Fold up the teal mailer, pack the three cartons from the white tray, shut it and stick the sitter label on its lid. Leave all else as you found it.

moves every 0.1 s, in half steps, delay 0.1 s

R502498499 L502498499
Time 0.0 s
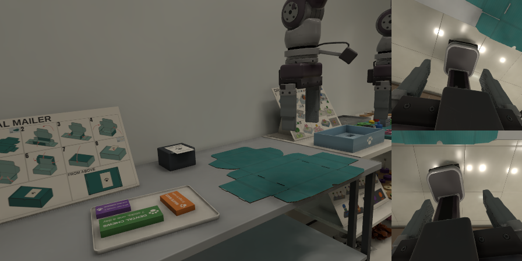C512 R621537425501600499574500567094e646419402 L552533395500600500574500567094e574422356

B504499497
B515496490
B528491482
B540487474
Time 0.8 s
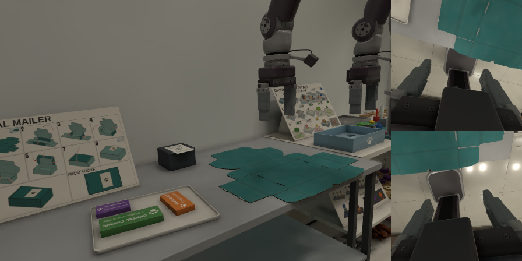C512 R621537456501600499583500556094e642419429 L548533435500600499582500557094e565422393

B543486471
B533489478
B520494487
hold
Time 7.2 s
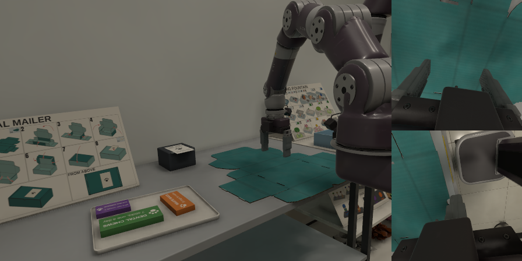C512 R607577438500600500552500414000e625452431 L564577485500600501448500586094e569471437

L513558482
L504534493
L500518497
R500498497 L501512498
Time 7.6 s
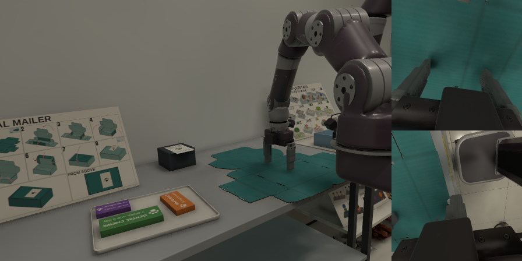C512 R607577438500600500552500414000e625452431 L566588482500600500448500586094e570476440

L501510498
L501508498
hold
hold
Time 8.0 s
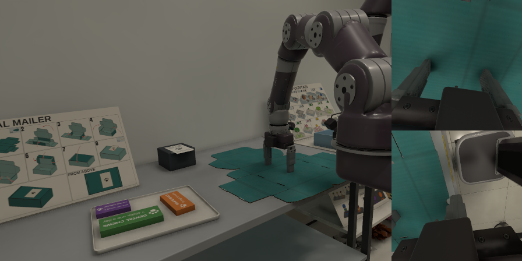C512 R607577438500600500552500414000e625452431 L566590482500600500448500586094e570477440

R496504507 L495506506
R494506513 L491504513
R490506515 L486504522
R489506517 L484504525
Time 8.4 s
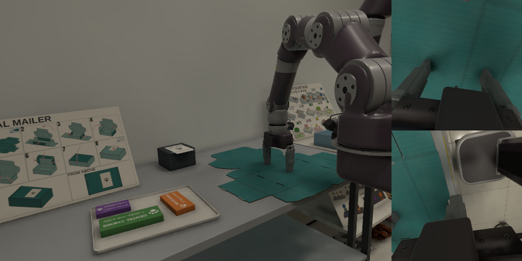C512 R606578440500600500552500414000e623453433 L565590484500600500448500586094e569479441

R490508515 L484504525
R490506515 L484504525
R491506513 L482504527
R491506516 L482504527
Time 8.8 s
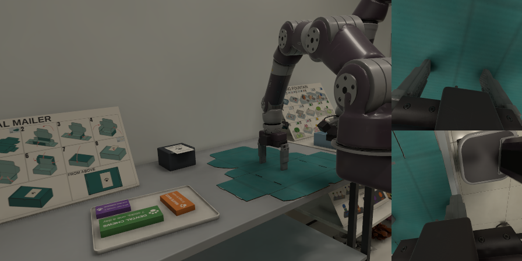C512 R604579443500600500552500414000e622455435 L562590489500600500448500586094e568481443

R491506516 L484504525
R491506513 L485504524
R494504508 L491504513
hold
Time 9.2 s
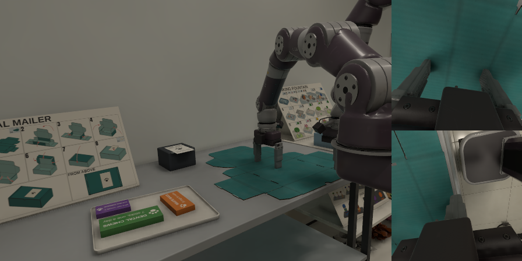C512 R602581446500600500552500414000e620457438 L558590495500600500448500586094e566486445

hold
R500498500 L495504506
R497500500500502500500 L490504515
R496500502 L487504521
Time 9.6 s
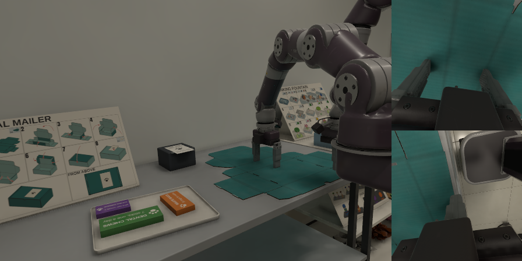C512 R602581446500600500552500414000e620457438 L557590496500600500448500585094e565486445

R496498502 L487504521500502500500
R496498502 L487504521
R496500499 L487504521
L492504512
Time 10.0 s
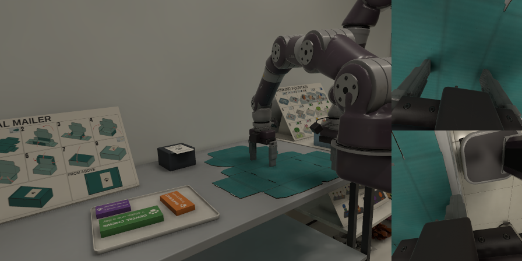C512 R601581447500600500551500414000e619457438 L554590501500600500449500586094e564491447

hold
R500498500
hold
hold
hold
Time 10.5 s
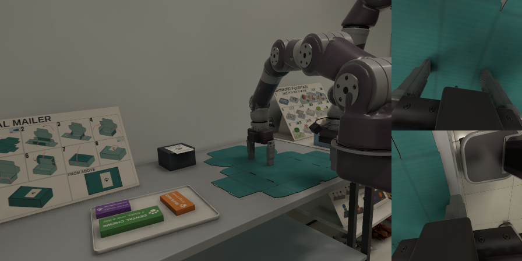C512 R601581447500600500551500414000e619457438 L554590502500600500449500586094e563492447

R501522496500502500500
R502542491
R502540491
R500528497
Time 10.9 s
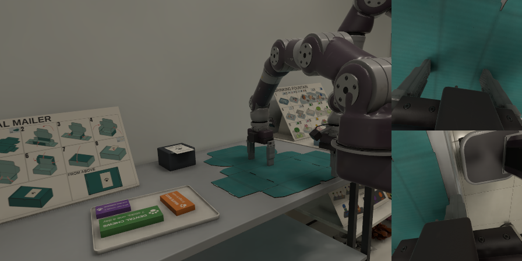C512 R601587446500600500550500413000e616461439 L554590502500600500449500586094e563492447

R500518500
R501514498
R501510498e504512498 Le500502500
R501508498e508510497 Le500500500
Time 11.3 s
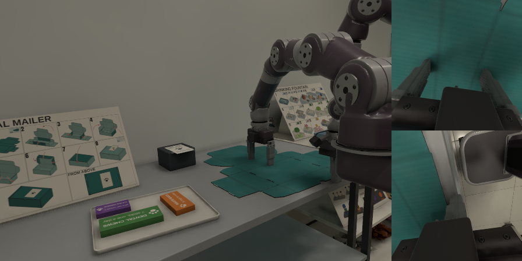C512 R601591446500600500550500413000e613465440 L554590502500600500449500586094e563492447

hold
hold
hold
R496504505 L500510500
R492502512 L500516500
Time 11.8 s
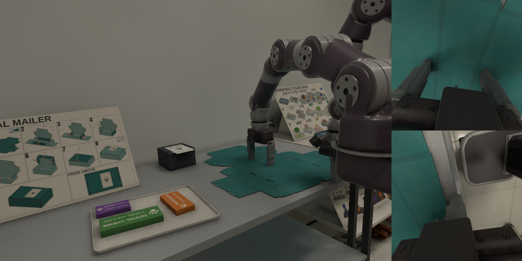C512 R601591446500600500550500413000e614465440 L554590502500600500449500586094e563492447

R487500521 L501516498
R490502521 L501518496
R494502513
hold
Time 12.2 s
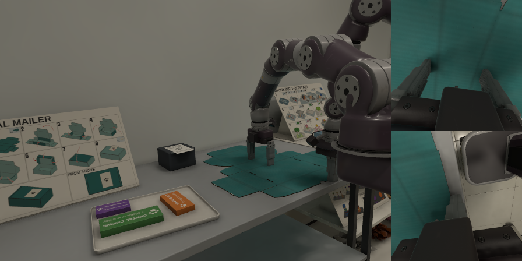C512 R600591449501600499550499413000e614466442 L554590502500600500449500586094e563492448

hold
R495496509
R495488509
R492476512
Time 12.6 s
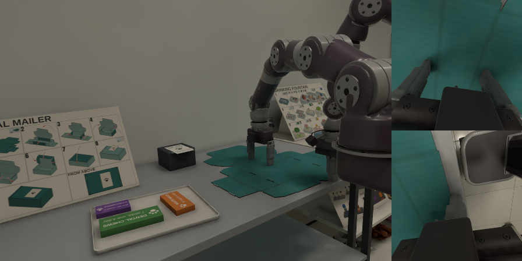C512 R600590449501600499550499413000e614465442 L553590503500600500448500586094e563492448

R488466514
R485458521
R482456524
R487468512 L502518494
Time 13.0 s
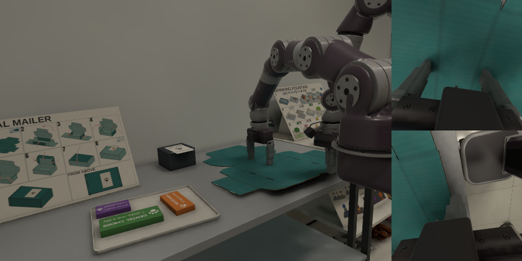C512 R599583451502600498550498413000e619460441 L553590503500600500449500586093e563493448

R495484493 L502518494
R507508477 L502516494
R514528468 L501514496
R512540476
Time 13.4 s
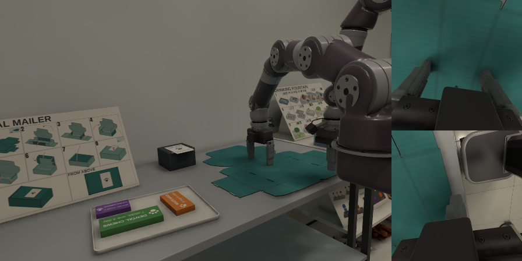C512 R600583448500600500550500413000e620459439 L553590503500600500449500586093e563492448

R505538491
R501524498
hold
hold
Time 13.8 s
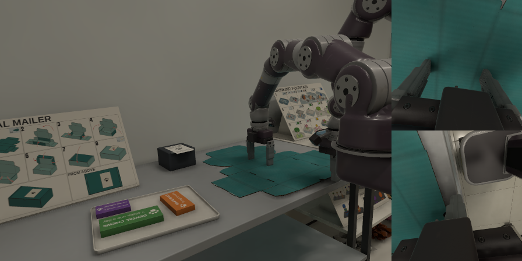C512 R601590446500600500550500413000e615464439 L553590503500600500449500586093e563492448

hold
R498506512500498500500 L501514496
R495512525 L501516496
R491508526500498500500 L502516494
R488500524 L504516493
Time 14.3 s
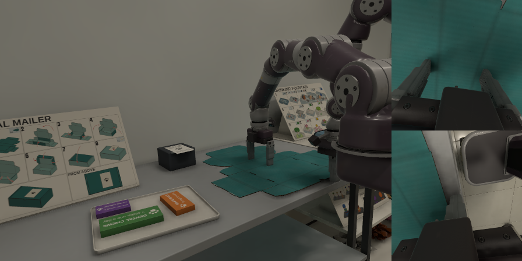C512 R601591449500600500551500414000e615465442 L553590503500600500449500586093e563492448

R493500515
hold
hold
R494496508
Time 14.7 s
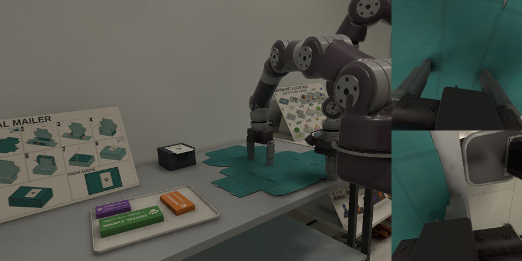C512 R600591451501600499551499414000e614466443 L553590503500600500449500586094e563492448

R492488509
R491478511
R488468514
R486460520
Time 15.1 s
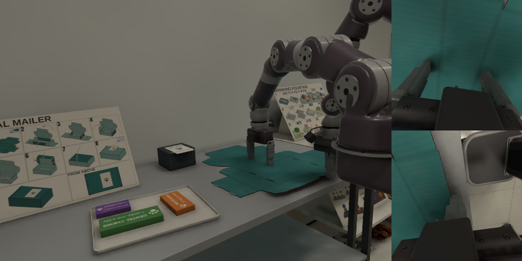C512 R599588451501600499552499414000e615464443 L553590503500600500449500586094e563492448

R483458523
R491468508 L502518494
R502482488 L501516496
R512508474
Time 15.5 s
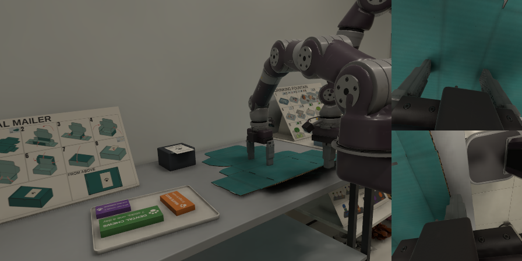C512 R599581452501600499552499414000e620458441 L553590503500600499449501586093e563493448

R517528467 L501514496
R514540478
R505540491
R503524497
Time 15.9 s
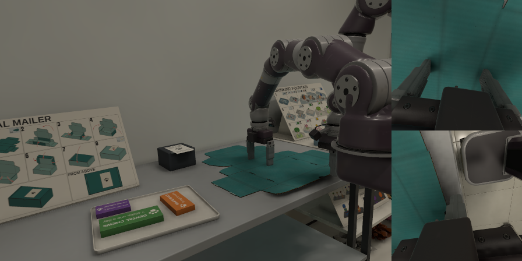C512 R601589448500600500551500414000e616463440 L553590503500600500449500586094e563492448

R498506499
hold
hold
R495502515500498500500 L501514496
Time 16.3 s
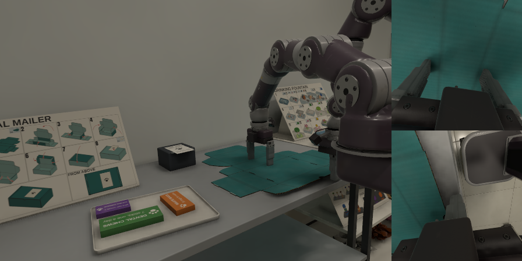C512 R601589448500600500551500414000e615464441 L553590503500600500449500586094e563492448

R492504528500496500500 L501516496
R493490523
R494472513
R490454518
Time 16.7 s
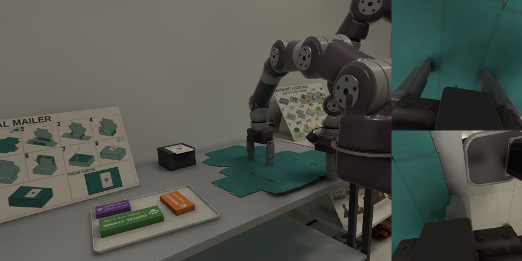C512 R600588452500600500553500415000e616464443 L553590503500600500449500586094e563492448

R481444528
R473450538
R469460542503500503500 L502518494
R467472548508500512500
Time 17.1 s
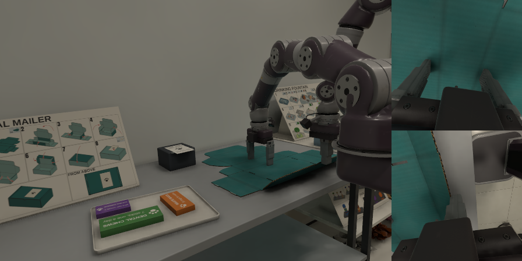C512 R596577458501600500553499415000e621457443 L553590503500600500449500586094e563492448

R466482550514502520500
R466494550519502524500
R467502551519500524500
R470512548516500519500
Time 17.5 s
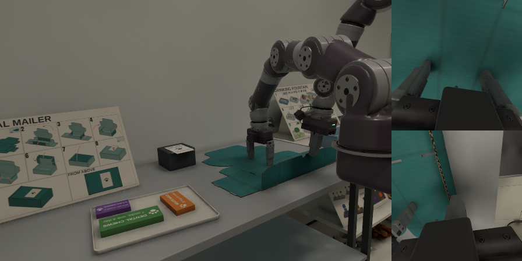C512 R590575467487599509552515416000e624456443 L553590503500600500449500586094e563492448

R472520542514502514500
R477526536509500511500
R483528530506500505500
R487526521
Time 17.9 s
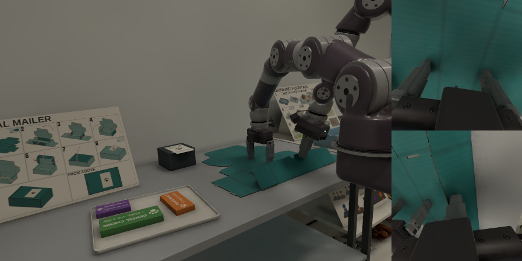C512 R585579476477596518550527418000e622460447 L553590503500600500449500586094e563492448

R493522515 L503512490500500500500
L508486470500498500500
R499508504 L507454446500496500500
R510492485494500495500 L474416441
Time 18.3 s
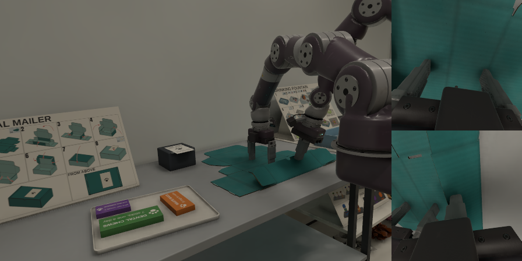C512 R583582479477596519550528418000e621464448 L554588499500600500448500585094e563489447

R519474469489500488500 L437404436
R526470454484500481500 L427426425
R534468450483500480500 L438456416
R564456468481500479500 L443470412
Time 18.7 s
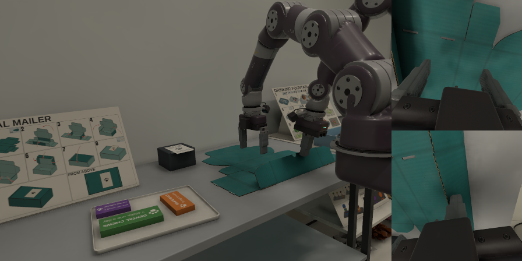C512 R588576473487599511552516416000e622459446 L542572484500600501447499585094e558470435

R589444497483500477500 L446472412
R599460532487502484500 L460476405
R594484562494502492500 L479482401
R593496576 L511490401
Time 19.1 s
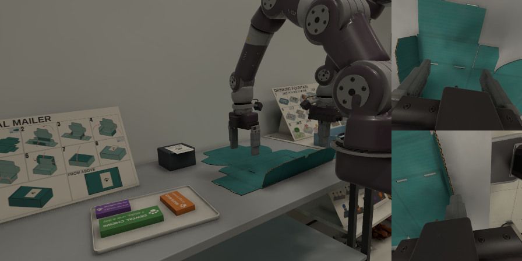C512 R605567475498600500553501415000e632452445 L532567465500600501447499585094e553460423

R585498575501500496500 L538496403
R555500544 L554500406
R521500513 L553502414
L532500444
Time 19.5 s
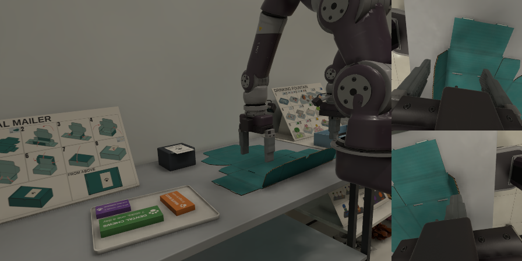C512 R619567487499600500553500415000e639452453 L539567445500600501447499585094e556451412

R501498498
L504500495
hold
hold
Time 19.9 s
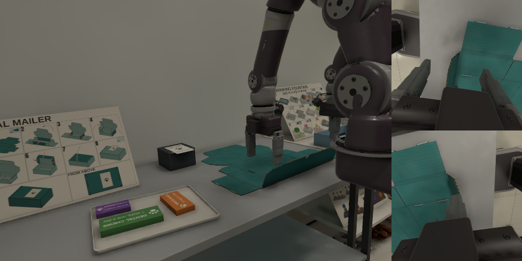C512 R619567487500600500553500415000e639452453 L542567440500600500447500585094e558449409

hold
R501498496 L500498497
hold
hold
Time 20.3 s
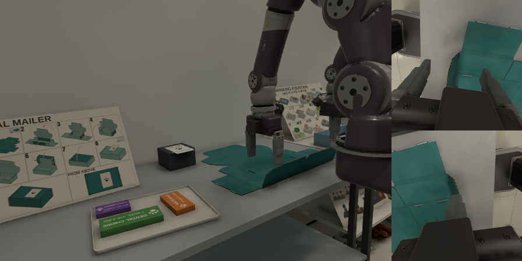C512 R619567487500600500553500415000e639452452 L542567440500600500447500585094e558449409

hold
hold
R512520505500496500540 L515518495500498500460
R522540511500494500500 L528540492500494500460
R516548509 L521548497500496500460
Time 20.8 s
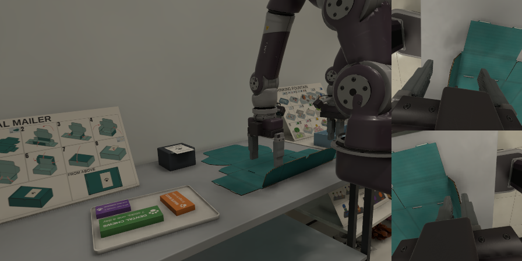C512 R621570488500600500554500416034e639453454 L544570439500600500446500584070e558450410

R506544502500498500500 L508544499500498500485
R501528498 L501526498
L501508496
hold
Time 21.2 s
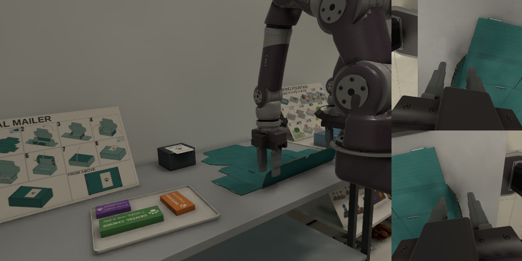C512 R622578489500600500555500417040e637459460 L546578440500600499444501583040e557455416

hold
hold
hold
hold
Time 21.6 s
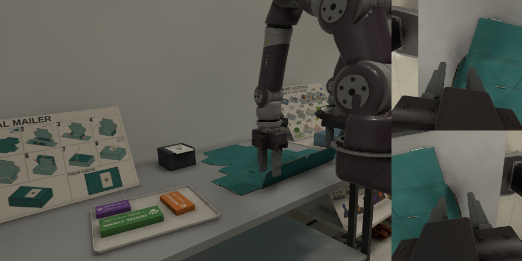C512 R622578489500600500555500417040e637459460 L546578439500600500445500583040e557455416

R495498506500500500460 L495498506500500500460
R490498515 L490498515502502501500
R485500521500490500500 L483498523502510501500
R481498526500476500500 L482500527500524500500
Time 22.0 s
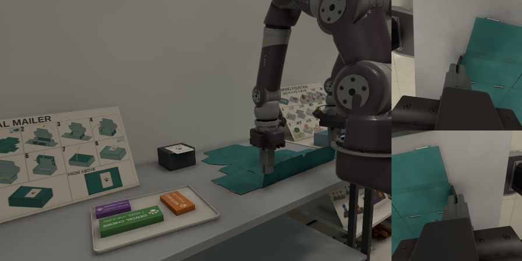C512 R620578492500600500558500418002e636460461 L544577443500600500447500585002e556456416

R472502526500448500500 L479504534500554500500
R461502524502422501500 L479504543500582500500
R453502518503410500500 L485504545500594500500
R450500510503408500500 L494504544502596501500
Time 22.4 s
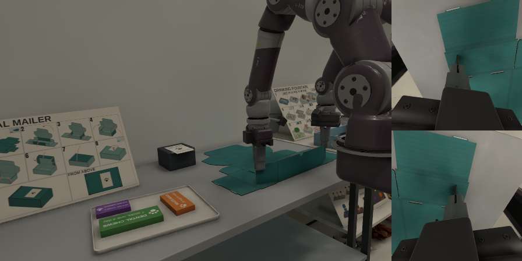C512 R613578497500600499591499458002e632462464 L540577451501600499499501600002e554459420

R448500500503408500500 L505504544502596501500
R447500491502406501500 L513502540502598501500
R446500486502406501500 L521502537502598501500
R450500478503408503500 L528502532502596501500
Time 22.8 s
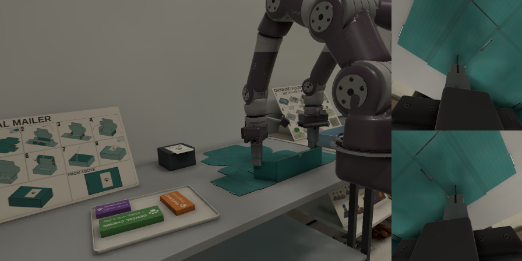C512 R602578497501600499596499527002e626464463 L542577461500600499566500575002e556462425

R453500468502408504500 L533502523503598500500
R457500461502408501500 L538504514503598500500
R465500455502408501500 L542504507502598501500
R473500451500406500500 L544504498500600500500
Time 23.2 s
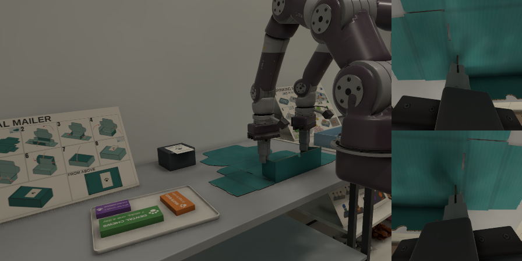C512 R593578491501600500563499578002e621464460 L549577465500600500598500521002e560462427

R480500449500406500500 L542504488501600498500
R487500447500408500500 L539504478501598498500
R496502449500416500500 L532504472500588500500
R502502457498430499500 L523504470500574500500
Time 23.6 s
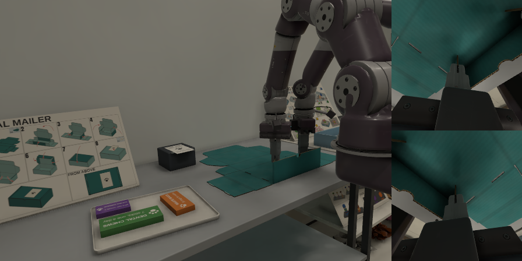C512 R588578480500600501500499600002e618463454 L558577463500600500588500452002e565461426

R506502474498458499500 L512504476498544499500
L502504488497516500500
L498504493
L497504495499502502500
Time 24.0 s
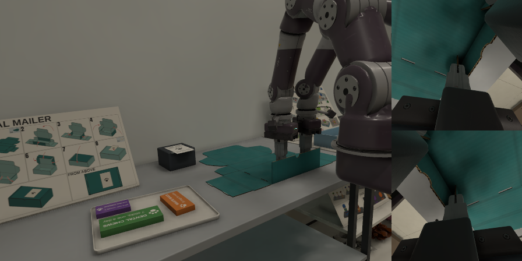C512 R588578476499600500475500597002e618462451 L561577460501600500572500431002e567460425

hold
R504502501501504498514 L494504495499496502514
R503502515501532498500 L483504504499470502500
R501500533500564500500 L471500515500438500500
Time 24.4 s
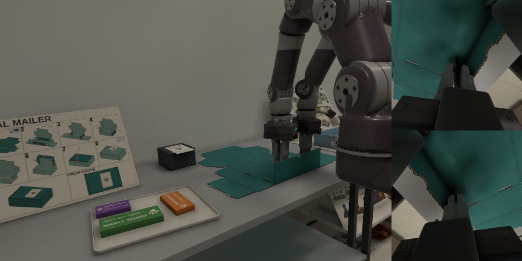C512 R589578477500600500484500599016e618462452 L559578461500600500578500438016e566461426

R504496545500588500500 L459496517500412500500
R512496547500600500500 L453496512500400500500
R522494548500606500500 L449494504502396501500
R530490544500604500500 L450490494502396501500
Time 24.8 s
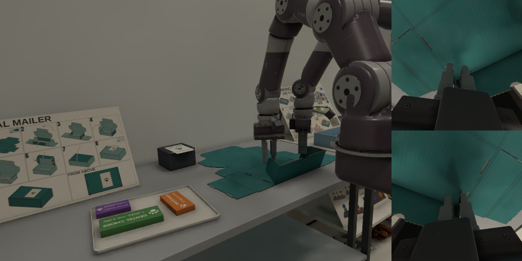C512 R591577487500600500554500584016e620464458 L549577464500600500600500505016e560462426

R535482533500596500500 L455482485500404500500
R535470524502582501500 L463470482500418500500
R524460512502552501500 L478460486499448502500
R516454509500522500500 L485456487499480502500
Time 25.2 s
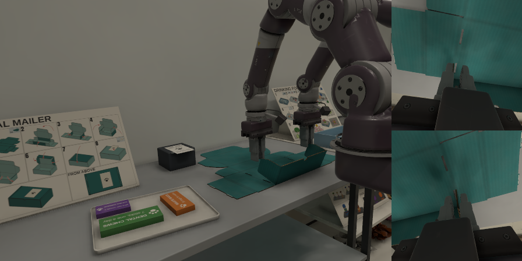C512 R597573493499600500591501542016e624461459 L541572461500600500581499558016e557460423

R539468525500498497500 L459468478500502500500
R566488549501486498500 L426488466500512500500
R580502560500484500500 L412502459499516502500
R582510562501484498500 L409510456499516502500
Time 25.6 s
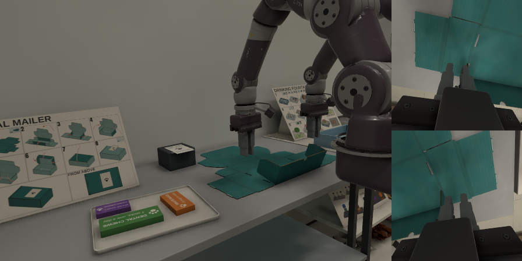C512 R607568500499600500590501543016e631458460 L530567456500600500582499557016e553456417

R580522557501488498500 L412522459499512502500
R575536556501494498500 L416536460499508502500
R571548555 L419548462
R563552549501498498500 L426550466
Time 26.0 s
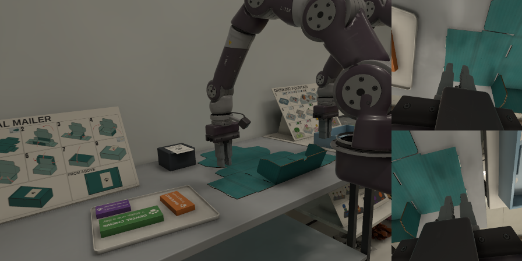C512 R624574513499600499587501549016e639462469 L511573447501600500586499551016e541460415

R541534529 L454532480
L485512493
hold
L503498497502500501500
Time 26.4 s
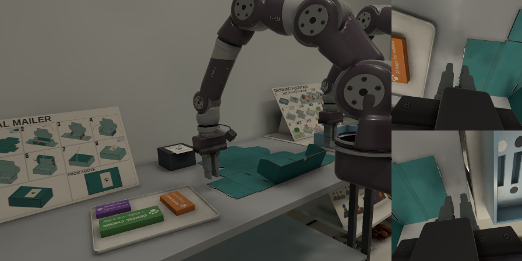C512 R631580518500600500587501549016e643468476 L503579444500600500586500551016e533466415

hold
hold
hold
hold
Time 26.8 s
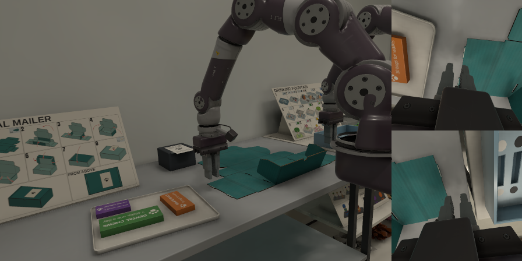C512 R631580518500600500587500549016e642468476 L503579444500600500586500551016e533466414

R492524501500494500484 L510526479500496500484
R485550503500490500500 L517550465500490500500
R487548502501492498500 L511546475
R494530500 L503528490
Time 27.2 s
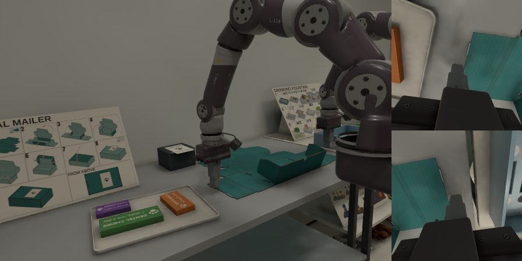C512 R629588519500600500584500554000e640474479 L505587440500600500584500555000e531470415

R500520497 L503518497
R501514498 L503514497
R501510498 L501510498
R501506498 L500506500
